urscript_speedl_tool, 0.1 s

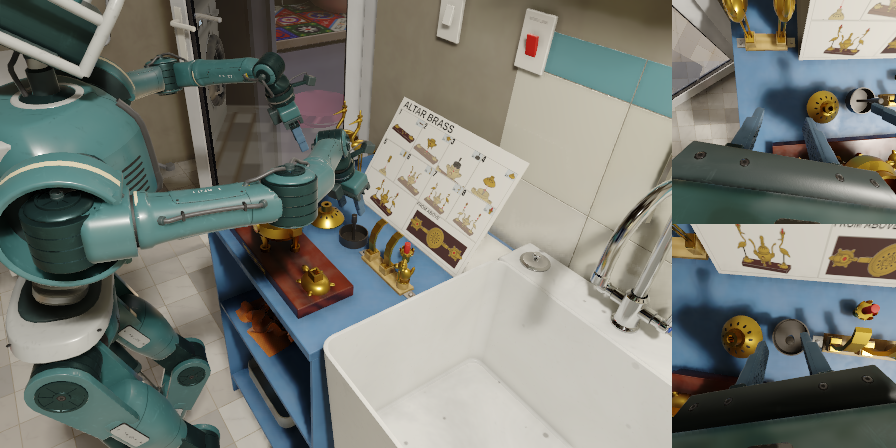R 50 680 1009, 23 93 29, 78 0 -63, 45. L -80 604 1194, 33 94 11, 30 0 -95, 55. Base. Camera 786, 1 59 81, 100 -2 0

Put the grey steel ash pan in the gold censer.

speedl(in_tool([-0.005, 0.037, 0.051, -0.11, 0.01, 0.05]), a=5) # right
rq_move(150) # right
speedl(in_tool([0.000, 0.000, 0.000, 0.00, 0.00, 0.00]), a=5) # left
rq_move(128) # left
set_base([0.000, 0.000, 0.00])
